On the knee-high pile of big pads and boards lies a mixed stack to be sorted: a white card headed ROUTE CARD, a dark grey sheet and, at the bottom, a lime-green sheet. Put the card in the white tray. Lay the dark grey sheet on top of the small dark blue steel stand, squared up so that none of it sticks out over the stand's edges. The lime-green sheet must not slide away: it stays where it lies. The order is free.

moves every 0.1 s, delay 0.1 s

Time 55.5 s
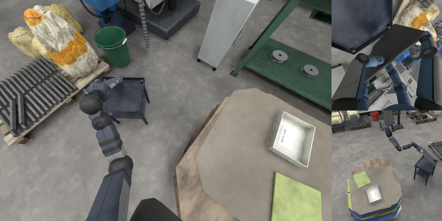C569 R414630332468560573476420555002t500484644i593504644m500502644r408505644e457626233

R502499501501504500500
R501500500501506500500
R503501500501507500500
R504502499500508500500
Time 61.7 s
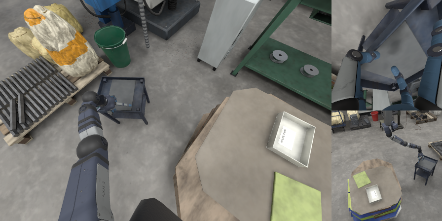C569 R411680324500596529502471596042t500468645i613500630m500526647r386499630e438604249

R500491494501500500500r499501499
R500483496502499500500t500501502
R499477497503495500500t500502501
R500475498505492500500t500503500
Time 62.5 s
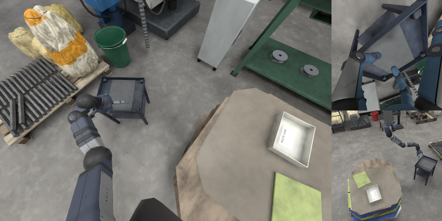C569 R411665320491592539485460590038t500472647i615500629m500526647r386500630e439614239

R500485490507486502500
R501485489507486501500
R501484489507487501500
R500485490507488502500
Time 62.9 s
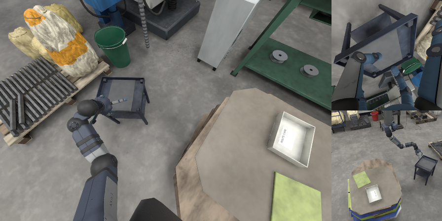C569 R411658315479587546468450580036t500474647i615500629m500526647r386500630e443620233

R500491494504492501500
hold
hold
hold
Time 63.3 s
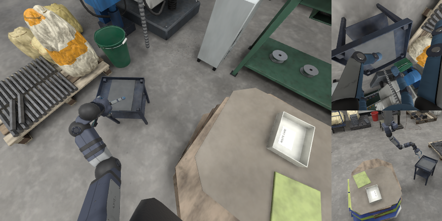C569 R411655313474584548461446574036t500474647i615500629m500526647r386500630e446624230

hold
hold
R500500500
hold
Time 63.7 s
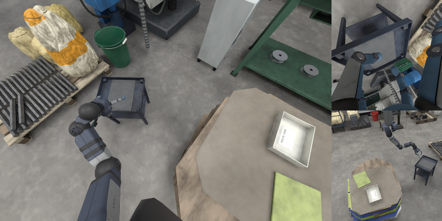C569 R411655313474584548461446575036t500474647i615500629m500526647r386500630e446624230

hold
hold
hold
hold
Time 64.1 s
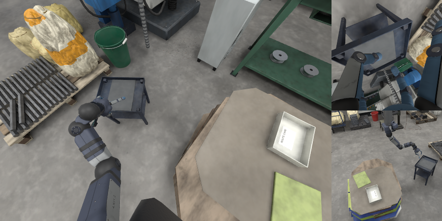C569 R411655313474584548461446575036t500474647i615500629m500526647r386500630e446624230

hold
hold
hold
hold
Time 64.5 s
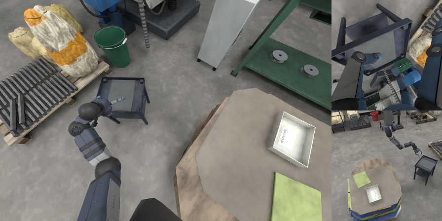C569 R411655313474584548461446575036t500474647i615500629m500526647r386500630e446624230

done
